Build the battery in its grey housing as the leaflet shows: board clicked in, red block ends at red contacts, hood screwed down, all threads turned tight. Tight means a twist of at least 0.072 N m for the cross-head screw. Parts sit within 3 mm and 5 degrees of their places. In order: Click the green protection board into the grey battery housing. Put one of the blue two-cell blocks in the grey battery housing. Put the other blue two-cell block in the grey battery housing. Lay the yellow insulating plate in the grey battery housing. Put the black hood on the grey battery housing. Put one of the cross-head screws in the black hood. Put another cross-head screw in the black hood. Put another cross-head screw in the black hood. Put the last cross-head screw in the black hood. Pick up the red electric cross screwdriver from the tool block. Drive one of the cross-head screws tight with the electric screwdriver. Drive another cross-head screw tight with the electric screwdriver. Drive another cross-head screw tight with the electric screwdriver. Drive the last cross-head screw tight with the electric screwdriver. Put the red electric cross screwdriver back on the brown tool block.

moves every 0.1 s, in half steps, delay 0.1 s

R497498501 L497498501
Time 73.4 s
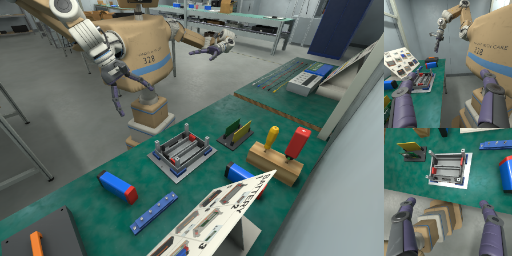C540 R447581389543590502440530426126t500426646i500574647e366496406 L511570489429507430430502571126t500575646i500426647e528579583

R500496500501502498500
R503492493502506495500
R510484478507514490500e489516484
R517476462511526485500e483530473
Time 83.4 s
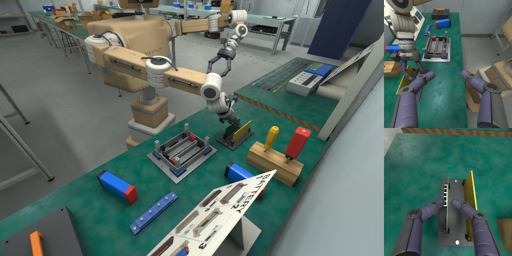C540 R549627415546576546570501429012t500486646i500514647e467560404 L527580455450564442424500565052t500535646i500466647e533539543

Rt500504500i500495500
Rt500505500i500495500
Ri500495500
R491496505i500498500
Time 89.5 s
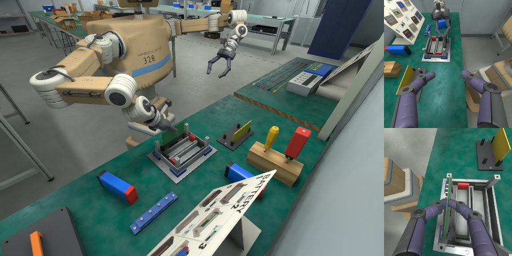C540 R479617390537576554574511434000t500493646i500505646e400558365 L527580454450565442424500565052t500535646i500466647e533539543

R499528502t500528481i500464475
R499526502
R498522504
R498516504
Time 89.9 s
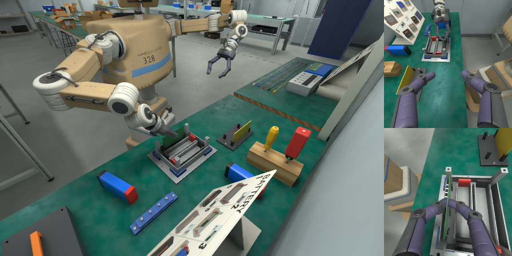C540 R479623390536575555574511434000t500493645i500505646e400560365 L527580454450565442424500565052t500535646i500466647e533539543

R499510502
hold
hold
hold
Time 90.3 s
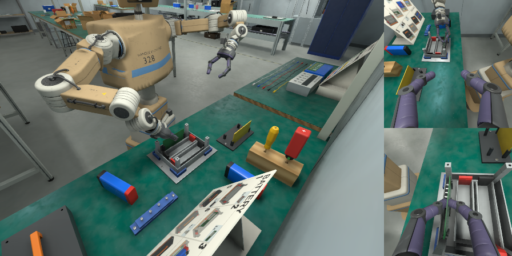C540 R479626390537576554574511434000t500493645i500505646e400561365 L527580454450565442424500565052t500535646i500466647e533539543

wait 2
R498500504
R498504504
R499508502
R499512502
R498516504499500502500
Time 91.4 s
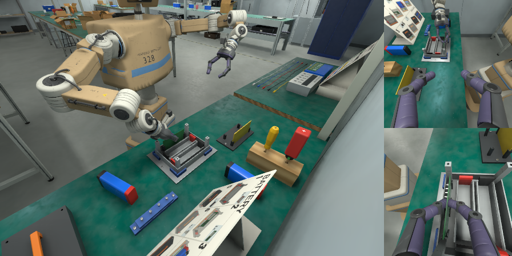C540 R479627390537575555575511435000t500493645i500505645e401562365 L527580455450564442424500565052t500535646i500466647e533539543

R497504503
R497498503
R497492503
hold
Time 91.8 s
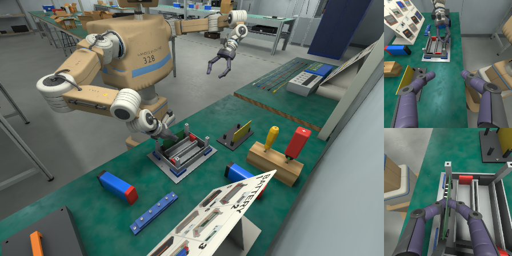C540 R479627390536575555575512434000t500492645i500504645e401561365 L527581454450565442424500566052t500535646i500466647e533539543

hold
hold
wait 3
Rt500515493i500479489
Rt500501500i500499500
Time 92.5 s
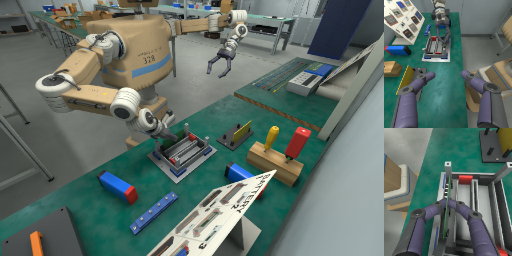C540 R479626390536576554574512434000t500492645i500504645e401561365 L527580454450565442424500565052t500535646i500466647e533539543

Rt500498500i500502500
Rt500496499i500504499
Rt500493499i500508499
Rt500492500i500509500
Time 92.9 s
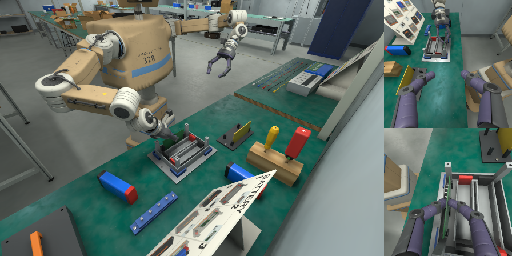C540 R479626390536576554574512434002t500489645i500508645e401561365 L527580454450565442424500565052t500535646i500466647e533539543

Rt500496500i500507501
hold
Rt500501500i500501501
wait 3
R498484504
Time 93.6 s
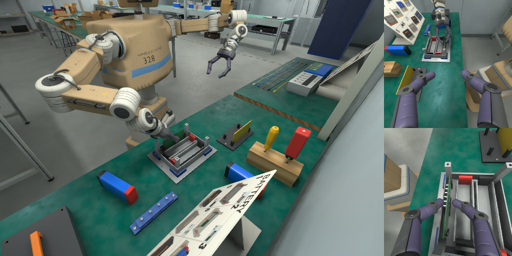C540 R479626390536576554574512434015t500484646i500516646e401561365 L527580454450565442424500566052t500535646i500466647e533539543

R498470504
R499456502
R502446505t500493500i500507500
R511440516501492498500t500482500i500518500
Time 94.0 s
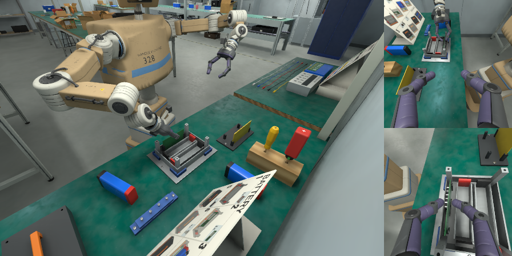C540 R479621390536576554574511434015t500484646i500516646e400559365 L527580454450565442424500566052t500535646i500466647e533539543

R524442530502484495500
R545450552503478493500t500489500
R559460570504476491500e575488504
R568468578504474491500i500502500e587486512
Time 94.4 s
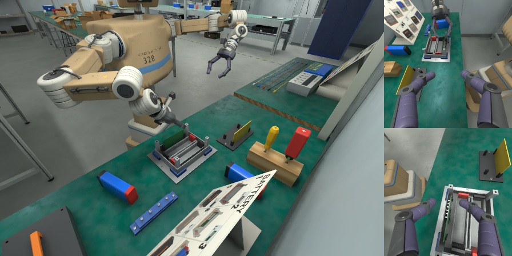C540 R484609396533574559581510442048t500467646i500532647e407557365 L527580454450565442424500565052t500535646i500466647e533539543

R569474581504474491500e594494520
R568478583505474489500e596496525
R570480583507472490500
R570480583506474492500e604482546
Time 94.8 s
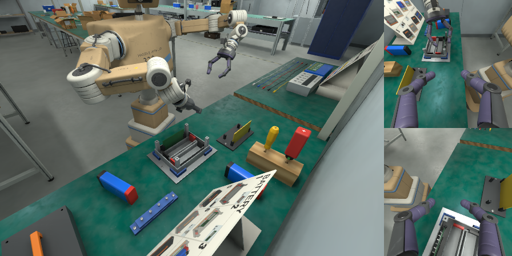C540 R497604411527570566590506457051t500466646i500533647e426555368 L527580454450565442424500565052t500535646i500466647e533539543

R567480580506476492500e595472553
R553484563504480491500
R534488541503486493500
R516492522
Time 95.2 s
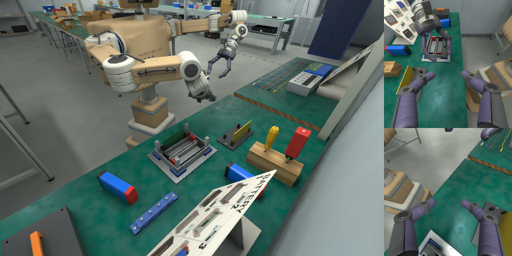C540 R514600429516565574597501478051t500466646i500533647e446550378 L527580455450564442424500565052t500535646i500466647e533539543

hold
hold
hold
hold
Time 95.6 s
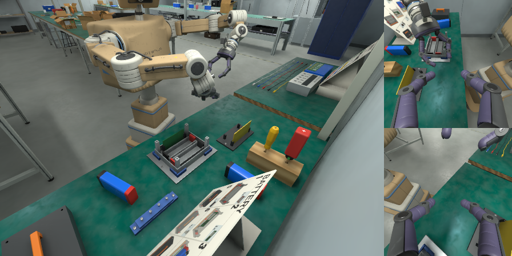C540 R516600432515564575598500481051t500466646i500533647e449550381 L527580454450564442424500566052t500535646i500466647e533539543

hold
R497498503
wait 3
R497492503e508496508 L497492503e497494492
R497482503e511490509 L497482503e497488488
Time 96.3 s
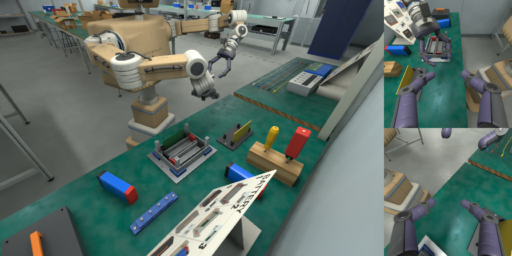C540 R516600432515564575598500480051t500466646i500533647e449550381 L527580454450564442424500565052t500535646i500466647e533539543

R496470505e510480511 L496470505e495478487
R496460505e512468512 L496460505e493466486
R497452503e511460514 L497452503e492456483
R497444503e511454514 L497444503e492450483
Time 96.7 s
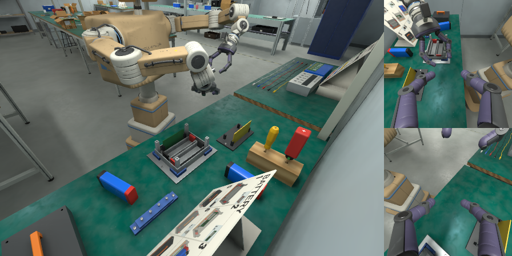C540 R516594432515564575598500480051t500466646i500533647e450546382 L527575455450564442424500565052t500535646i500466647e532535542

R497442503e511452514 L494442504e490448483
R496448505e512454512 L494448504e491452485
R496450505e510454511 L497452503e492452488
R497454503e510454511 L497454503e494452489
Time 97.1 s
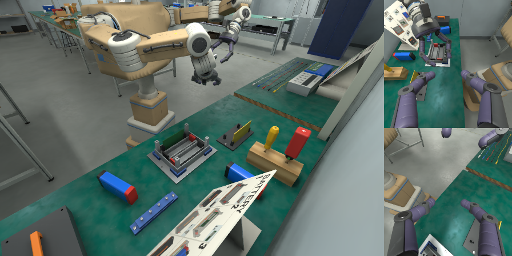C540 R516581432515564575598500480051t500466646i500533647e451536383 L527562455450564442424500565052t500535646i500466647e531525540

R497456503e510454511 L497456503e494454489
R496452505e509454510 L494454504e494454489
R496452505e509454510 L494452504e494454489
R496454505e510454511 L496454505e494454489
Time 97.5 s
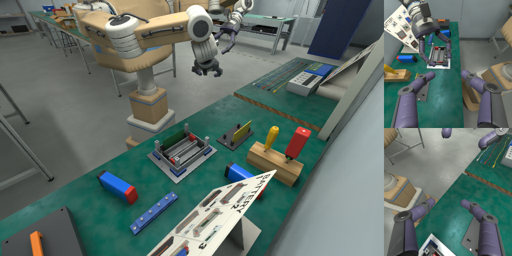C540 R516572432515564575598500480051t500466646i500533647e451527384 L527553454450564442424500566052t500535646i500466647e530515539

R496454505e510456511 L496456505e494454489
R497452503e509454510 L494454504e494452489
R494454504e509452509 L494456504e495454491
R496454505e508452508 L496454505e496452494
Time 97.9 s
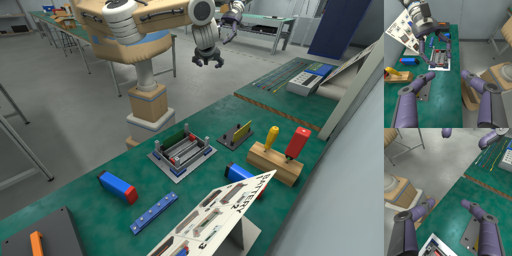C540 R516561432515564575598500480051t500466646i500533647e452518385 L527542454450564442424500566052t500535646i500466647e530505538

R496452505e508450508 L496452505e494450493
R496454505e508450508 L494456504e497452492
R496462505e508454508 L494462504e498458495
R496472505e508466508 L494474504e498470495
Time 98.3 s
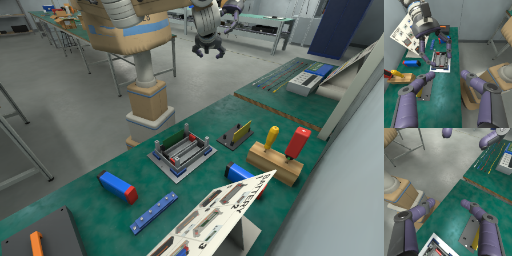C540 R516552432515564575598500480051t500466646i500533647e452508385 L527532454450565442424500566052t500535646i500466647e530495537

R494484504e508482506 L496484505e495482496
Re507492503
hold
Re507494505 Le496498494
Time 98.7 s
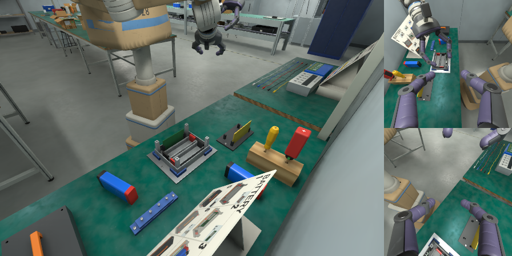C540 R516550432515564575598500480051t500466646i500533647e452504385 L527530454450564442424500566052t500535646i500466647e530491538

L493498506
hold
B501500498
B502499492
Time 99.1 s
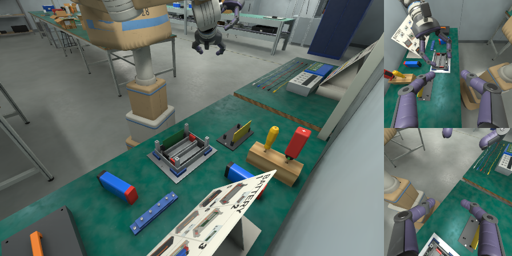C540 R516550432515564575598500480051t500466646i500533647e451504385 L527530454450565442424500566052t500535646i500466647e530491538

B505498483
B508497474
B511496465
R497498501 B514494455
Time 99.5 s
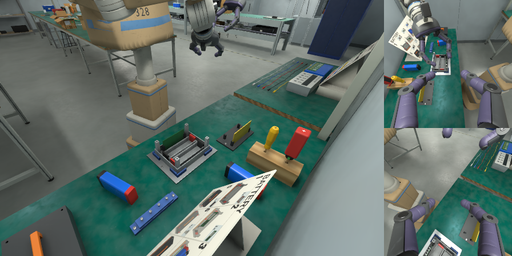C540 R513549425520564574597500474051t500466646i500533647e447504382 L526530447446564445429500570052t500535646i500466647e533491531

B516493448
B517493441
R494496504 B519492434
B521491429
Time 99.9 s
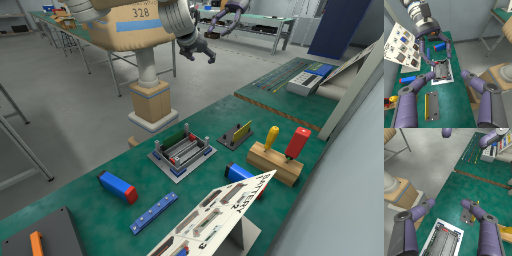C540 R504550406532564570591500459051t500466646i500533647e433504375 L520530425438564455441500581052t500535646i500466647e541491509

B523490424
B524489421
B524489419
B524490421
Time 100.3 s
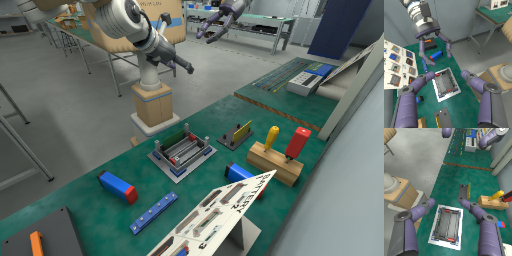C540 R486550381547564561579500439051t500466646i500533647e411504369 L506530397429564471462500592052t500535646i500466647e545491475

B524490421
B523489422
B522490425
B521491428
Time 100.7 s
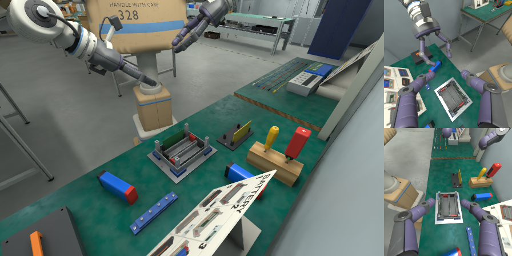C540 R466549364559564549564500424051t500466646i500533647e385504368 L488530375425564486482500598052t500535646i500466647e542491438

B520491433
B519492438
B516493446
B514494454
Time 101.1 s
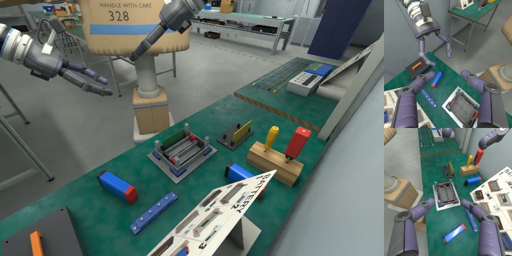C540 R439550350568564535546500411051t500466646i500533647e365504371 L464530356424565504504500600052t500535646i500466647e533491409

B512495462
B509497471
B506498481
B503499490
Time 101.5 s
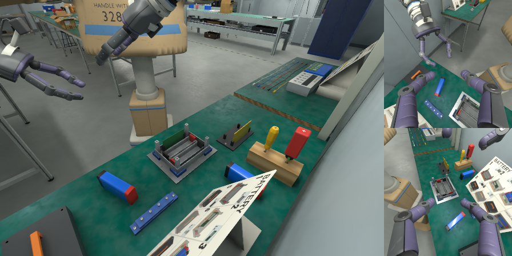C540 R426550346572564528536500407051t500466646i500533647e353504376 L451530349425565511515500599052t500535646i500466647e524491393

hold
hold
hold
hold
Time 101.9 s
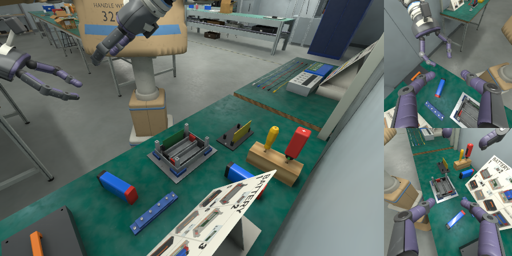C540 R425549346572564527535500406051t500466646i500533647e351504376 L451530349425564512516500599052t500535646i500466647e523491390

L502500505500498500500
L511508505500492500500
L524516506500484500500e551534509
L538528508500474500500e578550521
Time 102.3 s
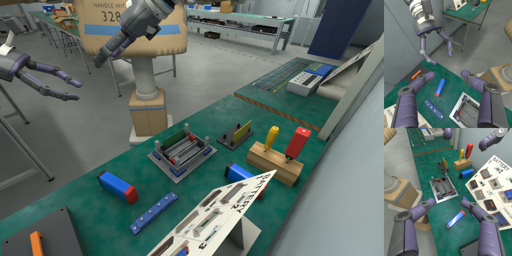C540 R425549346572564527535500406051t500466646i500533647e352504376 L452531348424565509511500599052t500535646i500466647e525493391

L551536507500466500500
L554540506499462502500
L555542505499462502500
L551540503499464502500
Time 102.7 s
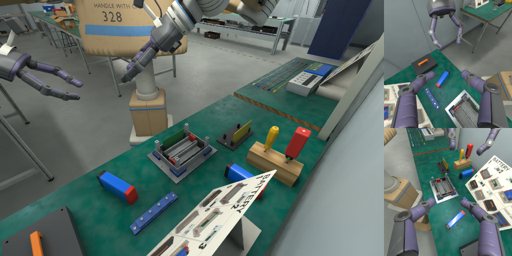C540 R426549346572564527535500406051t500466646i500533647e352504376 L463540348425565489485500599052t500535646i500466647e543507397

L549540502500464500500
L551544503500462500500
L551542503500462500500
L551542503500462500500
